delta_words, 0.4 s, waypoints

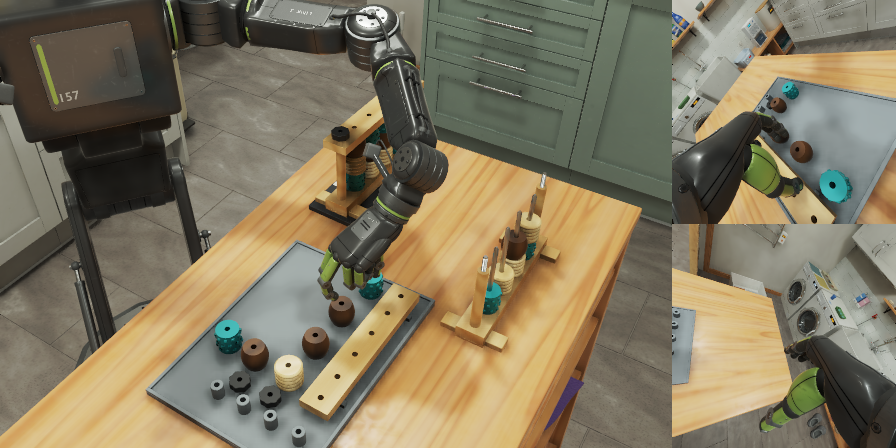R -439 596 609, 0 100 0, 34 0 -94, 96, tips 15 -12 123, 21 106 124, 4 106 125, -13 107 122, -28 104 102. L 11 841 820, 0 100 0, 86 0 50, 66, tips 15 -6 124, 24 -87 125, 7 -88 126, -10 -40 66, -21 -39 59. Base. Camera 938, -1 66 75, 100 2 0

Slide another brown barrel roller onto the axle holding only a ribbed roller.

R left 1 down 1 tipaway 0 L left 22 down 13 near 5 cw 2 open 1t500500500i500500500m500500500r500500500l501501500 B500500500
